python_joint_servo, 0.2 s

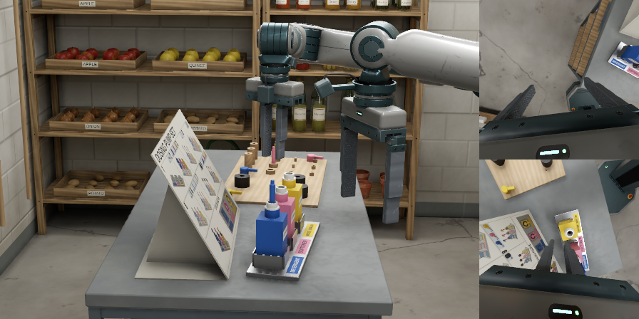R joints 96 40 -85 100 -84 98 28, 617 -216 199, 0 0 -100, -54 84 0, 26. L joints 106 42 -93 82 -79 99 -139, 674 311 254, 0 0 -100, 0 -100 0, 128. Torso joints 710. Base. Camera 1323 1401 679, -35 -90 -27, -93 36 0
right.servo_j([1.683, 0.698, -1.481, 1.738, -1.465, 1.711, 0.486])
right.gripper.move(0.026)
left.servo_j([1.849, 0.737, -1.625, 1.439, -1.384, 1.727, -2.430])
left.gripper.move(0.128)
torso.move(0.710)
base.move(0.000, 0.000, 0.000)

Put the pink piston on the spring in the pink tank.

right.servo_j([1.660, 0.854, -1.477, 1.837, -1.472, 1.712, 0.428])
